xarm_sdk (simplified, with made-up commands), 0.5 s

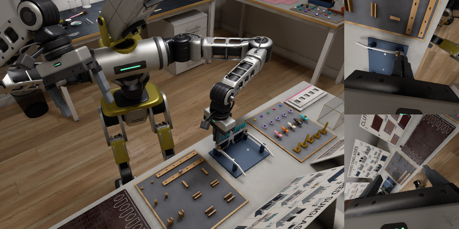R 431 -152 433, 40 19 -90, -36 -87 -34, 110. L 365 238 96, 0 0 -100, -96 -27 0, 4. Base. Camera 935 -95 799, -72 21 -66, 32 94 -5
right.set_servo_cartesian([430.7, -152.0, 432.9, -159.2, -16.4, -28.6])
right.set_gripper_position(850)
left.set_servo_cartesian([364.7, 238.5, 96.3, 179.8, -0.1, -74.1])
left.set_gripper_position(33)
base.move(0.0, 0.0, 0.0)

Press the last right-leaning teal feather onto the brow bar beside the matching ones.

right.set_servo_cartesian([430.5, -152.1, 433.2, -159.2, -16.4, -28.6])
left.set_servo_cartesian([364.9, 238.0, 85.3, 179.8, -0.1, -74.1])
left.set_gripper_position(2)
base.move(-0.1, 0.0, 0.0)
